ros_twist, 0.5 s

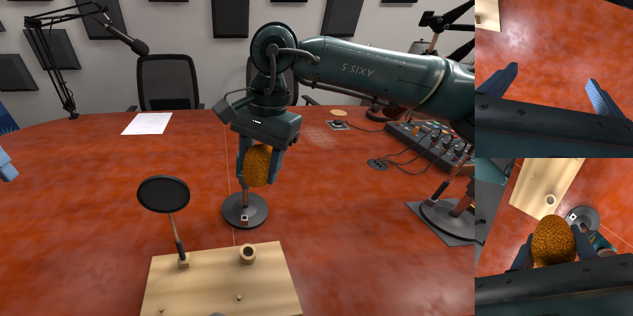R 419 -76 275, -6 6 -100, 70 72 0, 53. L 401 399 314, 0 0 -100, 0 100 0, 110. Base. Camera 117 -8 524, 81 -7 -58, -9 -100 0

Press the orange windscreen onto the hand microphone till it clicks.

right_twist: {linear: {x: 0.217, y: 0.006, z: 0.087}, angular: {x: -0.11, y: -0.08, z: -0.46}}
right_gripper: {position: 0.051}
left_twist: {linear: {x: 0.000, y: 0.000, z: 0.000}, angular: {x: 0.00, y: 0.00, z: 0.00}}
left_gripper: {position: 0.110}
cmd_vel: {linear: {x: 0.000, y: 0.000}, angular: {z: 0.000}}
